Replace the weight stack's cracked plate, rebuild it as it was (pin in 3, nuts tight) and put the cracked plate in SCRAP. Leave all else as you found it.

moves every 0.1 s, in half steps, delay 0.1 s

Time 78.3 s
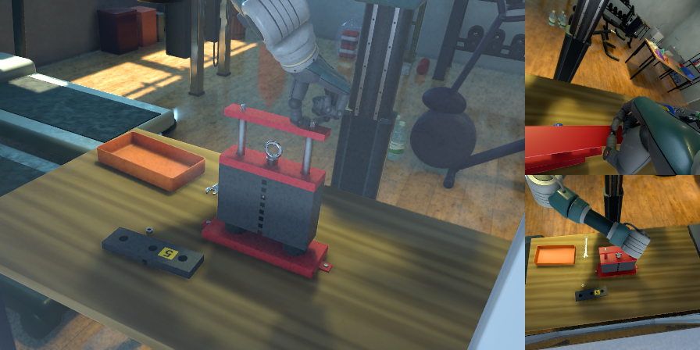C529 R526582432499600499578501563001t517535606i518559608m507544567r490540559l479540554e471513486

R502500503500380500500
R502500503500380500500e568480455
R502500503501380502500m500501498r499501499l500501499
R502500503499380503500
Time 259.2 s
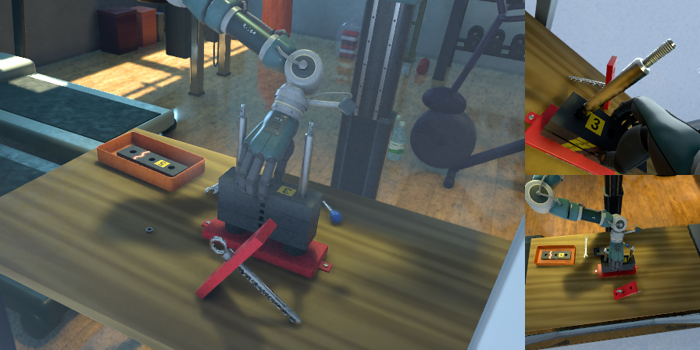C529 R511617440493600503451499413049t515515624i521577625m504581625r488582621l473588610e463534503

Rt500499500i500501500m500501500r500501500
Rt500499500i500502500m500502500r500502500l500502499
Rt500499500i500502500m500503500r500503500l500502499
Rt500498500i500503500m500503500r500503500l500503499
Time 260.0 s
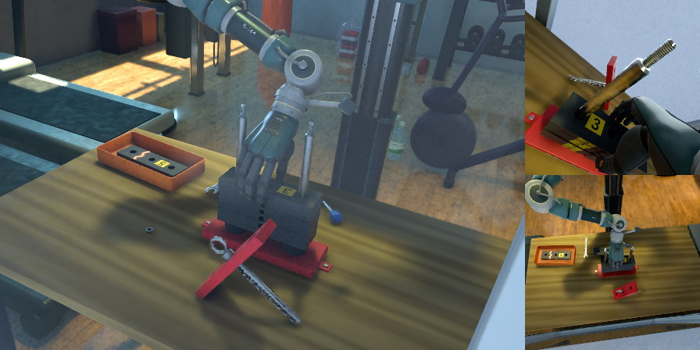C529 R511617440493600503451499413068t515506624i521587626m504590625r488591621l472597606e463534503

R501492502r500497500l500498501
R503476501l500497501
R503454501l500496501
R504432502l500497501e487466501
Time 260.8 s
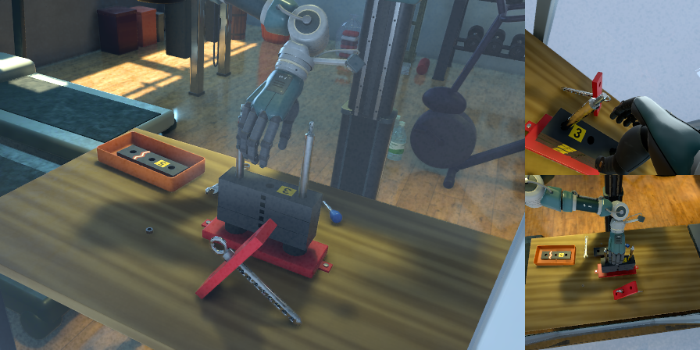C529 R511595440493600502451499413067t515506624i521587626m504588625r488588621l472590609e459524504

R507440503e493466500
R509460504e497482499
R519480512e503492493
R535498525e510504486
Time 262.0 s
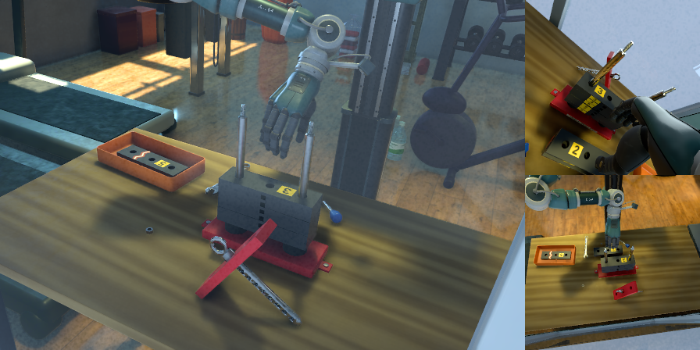C529 R521608466492600504451500413067t515506624i521587626m504588625r488588621l472590609e461532506

R478604528e503538531
R481590514e508534521
R487568506501500502500e509526511
R493548500e508518505
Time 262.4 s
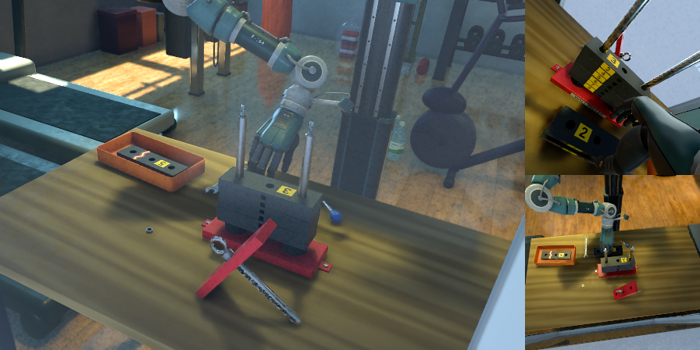C529 R516629471492600504451500413067t515506624i521587626m504587625r488588621l472590609e462541513

R499528498e506510501
hold
hold
hold
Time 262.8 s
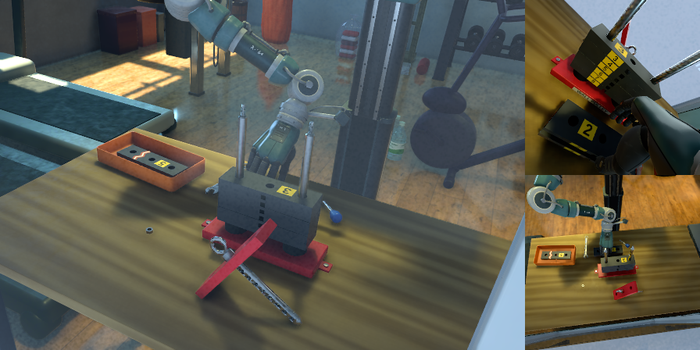C529 R515634471492600505451500413067t515506624i521587626m504587625r488588621l472590609e463544513

R505510504500502500500
R507522507
R505530508500502500500
R500528504
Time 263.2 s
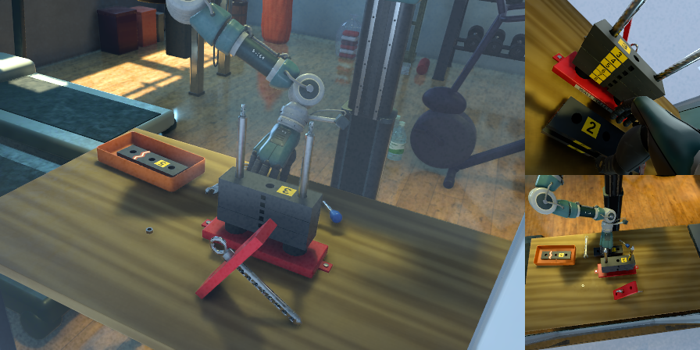C529 R516637472492600505450500413067t515506624i521587626m504587625r488588621l472590609e464545513

R501518502
hold
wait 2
Rt500505500i500496500m500495500r500495500l500496500
hold
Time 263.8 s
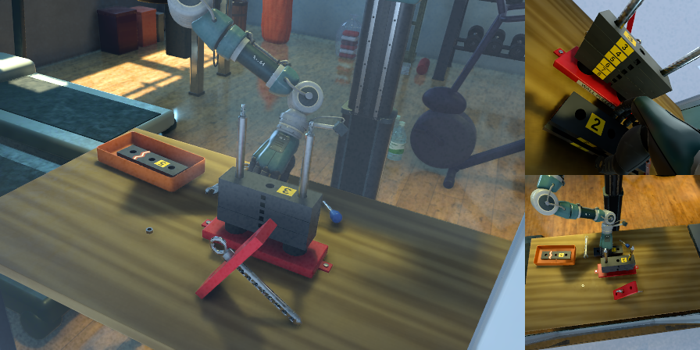C529 R516641472492600505450500414067t515506624i521587626m504587625r488588621l472590609e465548514

Rt500505500i500496500m500495500r500495500l500496500
Rt500505500i500496500m500495500r500495500l500496500
Ri500495500m500499500r500500501l500495500
Rt500504500i500495500r500501500l500496500
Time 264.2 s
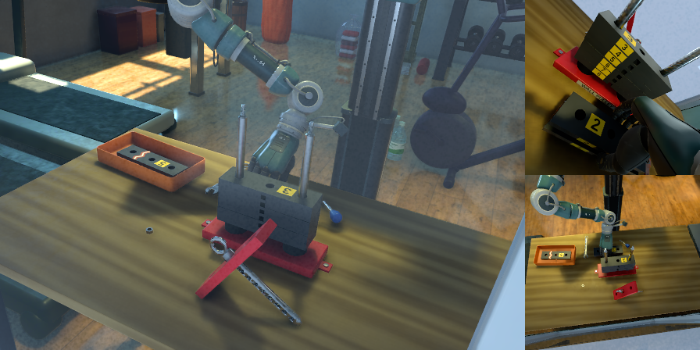C529 R516641472492600505450500414056t515511624i521582626m504582625r488583621l473584609e465548514

Rt500499500i500495500m500501500l500496500
Rt500505500i500497500m500497500r500499500
Rt501518498i500491499m500493499r500498500
Rt502529494i500485497m500491498r500496500
Rt502531493i500483497m500491498r500496499
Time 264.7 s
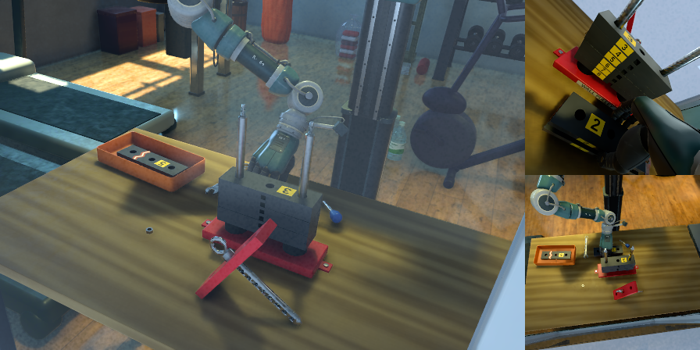C529 R516641472492600505450500414050t515515624i521579626m504582626r488584622l472578609e465548514

Rt502531492i499481496m500488498r500495499l500498500
Rl500497500
hold
Rt502531492i500482497
hold
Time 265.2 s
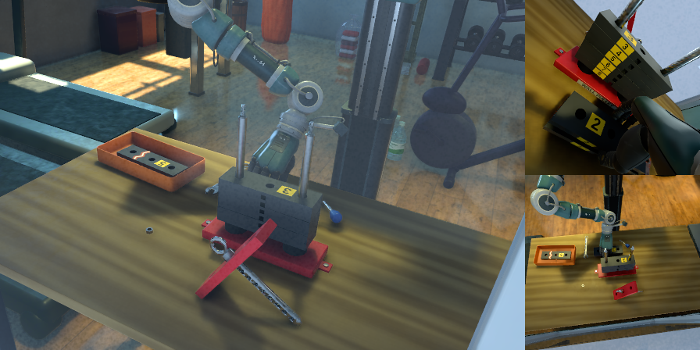C529 R516641473492600505450501414049t516515624i521577625m504581625r487582621l472575609e465548514

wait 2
R503486501e495490496
R503472501e491484496
R507452496e486476497
R510430494e483470496
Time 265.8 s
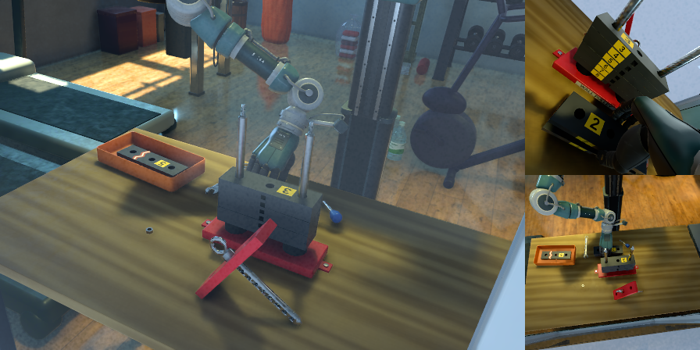C529 R516638473492600505450501414049t517515624i521578626m504581625r487582621l472575609e465547513

R514400489e481458493
R517384485e481450488
R518380479t499532492r500496500e483448485
R517382478e487450482
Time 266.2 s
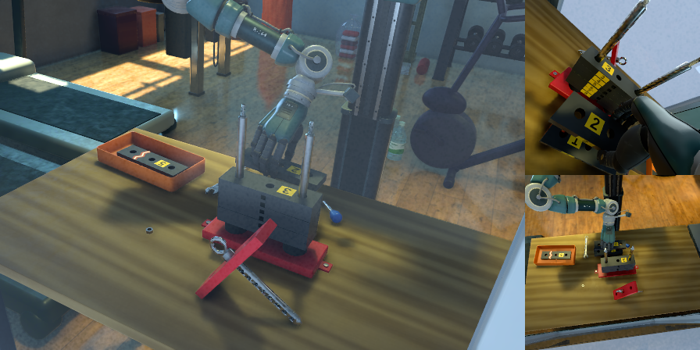C529 R518618470492600505449500414049t517515624i521578626m504581626r487582621l472575609e461539511

R515382474e490448480
R512382471e492444479
R509386466e493440478
R506388461e493436478
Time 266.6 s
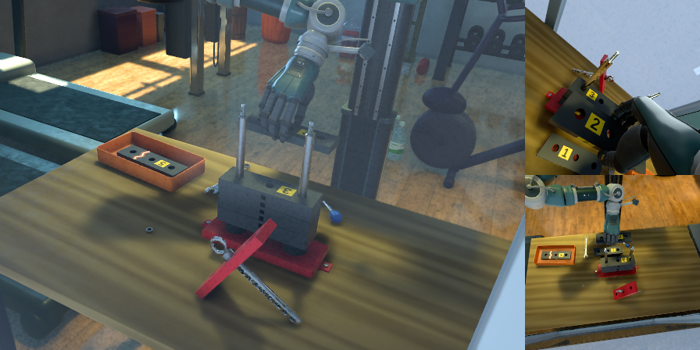C529 R520595464492600505449500414049t516515625i521578626m504581626r487582621l472575609e459529507

R499392453e496432482
R492398446e494436490
R482420438e492446498
R474444436e493462504
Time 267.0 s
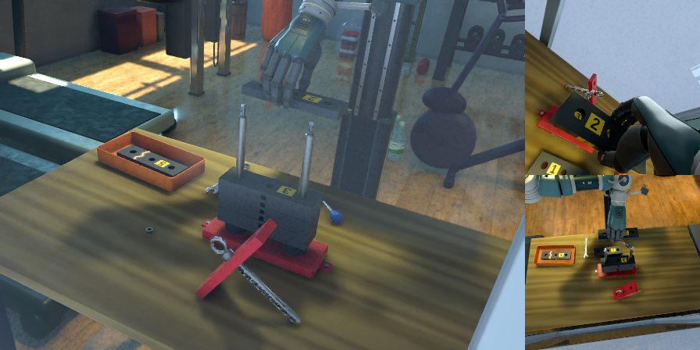C529 R519574453492600505449500414049t516515624i521578626m504581626r487582621l472575609e458516503

R469474439e493476507
R470498448e494490506
R481514470e495508508
R493516485497500499500e499512506
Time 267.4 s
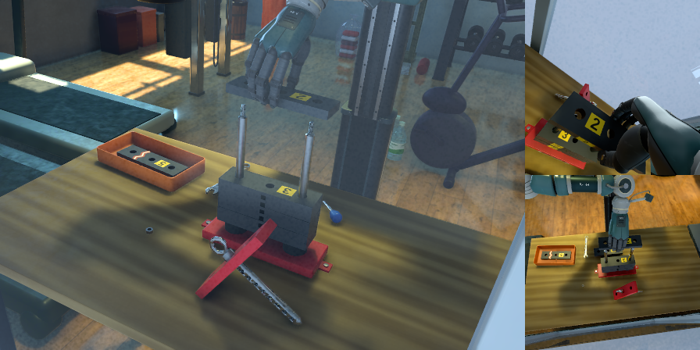C529 R511572440492600506449501414049t516515625i521578626m504581626r487582621l472575609e458512503

R501510497e501502502
Rt499532491r501496500
hold
hold
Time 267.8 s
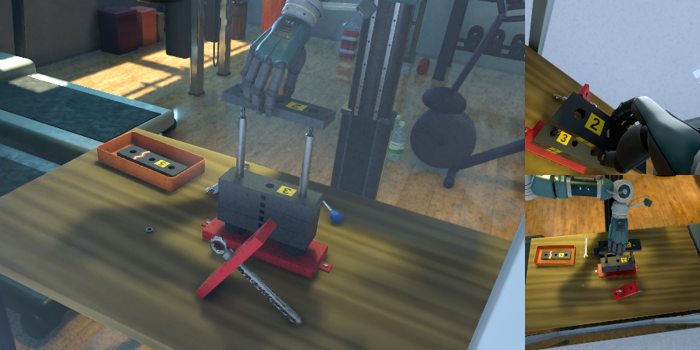C529 R511574440492600505449500414049t515515624i521578626m504581626r488582622l472575609e458512503

R504496502497496499500
R502502503496494498500
R502510503
R503514501
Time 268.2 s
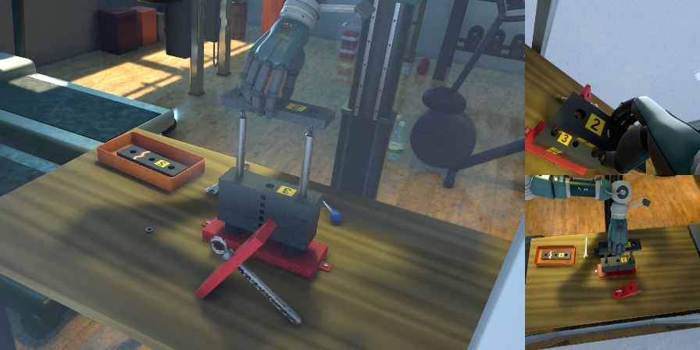C529 R511576440493600503452500413049t515515624i521578626m504581626r488582622l472575609e457513505

R504518500
R506518501
R504518502
R504522502
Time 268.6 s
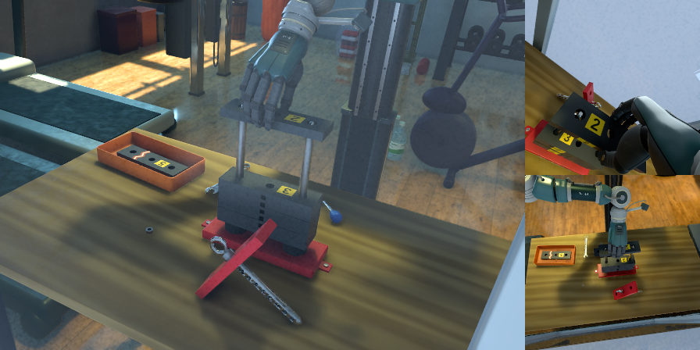C529 R511581440493600503452500412049t515515624i521578626m504581626r488582622l472575609e457516505

R503536501
R503550501e506528501
R503562501e507530500
R503564501e509532499
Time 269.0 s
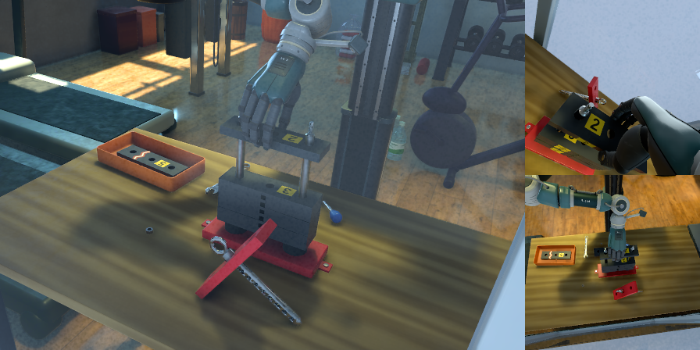C529 R511594440493600503452500412049t515515624i521578626m504581626r488582622l472575609e459523505

R503564501e509530499
R504560502e510532501
R504550502e510526501
R503536501e507518500
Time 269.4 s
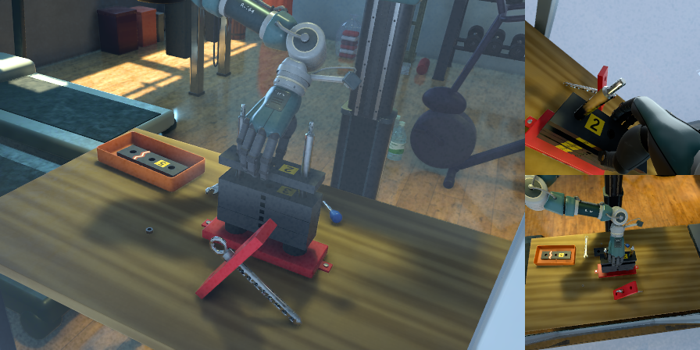C529 R511607440493600503452500412049t515515624i521578626m504581626r488582622l472575609e461528504

R503520501e504510500
R506512501e503508501
Re502502499
hold
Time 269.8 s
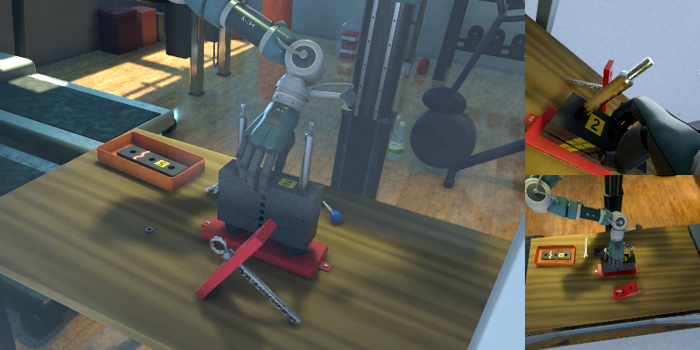C529 R511613440493600503452499412049t515515624i521577626m504581626r488582622l472575609e462532504

hold
R501494502t501532492r500496500
R501500502t501524495i500487498m500492498r500497500
Rt500508499i500495499m500497499r500499500
Rt500499500i500501500m500501500r500501500l500501500
Ri500501500m500501500r500502500l500502500
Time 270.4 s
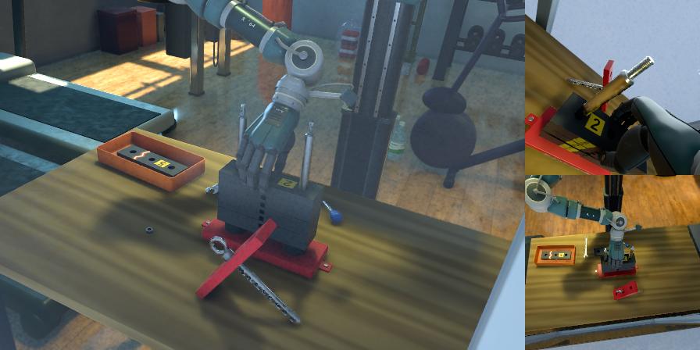C529 R511613440493600503452499412050t515515624i521578626m504581625r488582622l472575609e462532504

Rt500499500i500502500m500502500r500502500l500503500
Rt500499500i500502500m500503500r500503500l500503500
Rt500494500i500505500m500505500r500506500l500507500
Rt500491500i500508500m500507500r500508500l500511500
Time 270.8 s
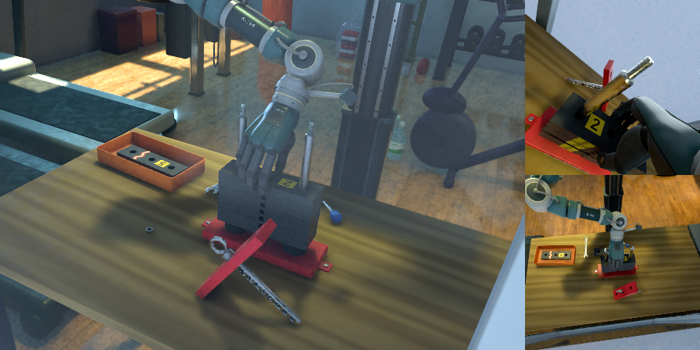C529 R511613440493600503452499412055t515512624i521581626m504584625r488585622l472579609e462532504

Rt500494500i500506500m500504500r500504500
Rt500498500m500500499r500500499l500505499
R504498502t500501500m500498500r500497500
R504484502m500499500
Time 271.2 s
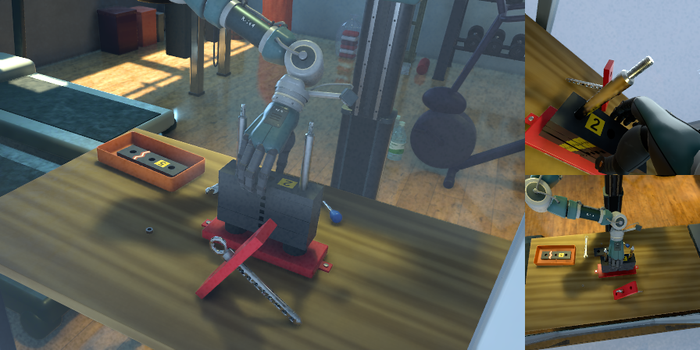C529 R511613440493600503452499412067t515505624i521587626m504588625r488590621l472588610e462532504

R503466501
R503440501e488468500
R504420500e486456500
R504408500e484450501
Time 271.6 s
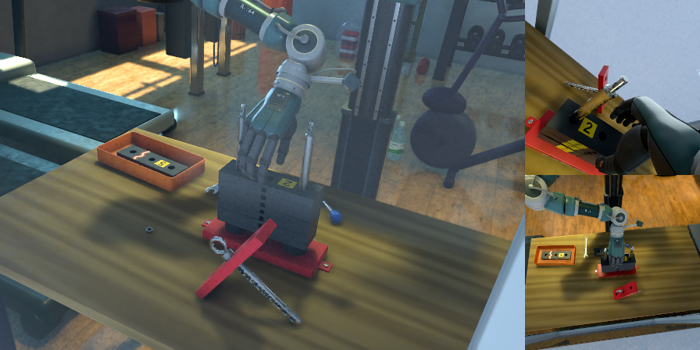C529 R511603440493600503452499412066t515506624i521587626m504587625r488588622l473586610e461529504

R503406501e487450501
R504422502
R507442503
R513468509
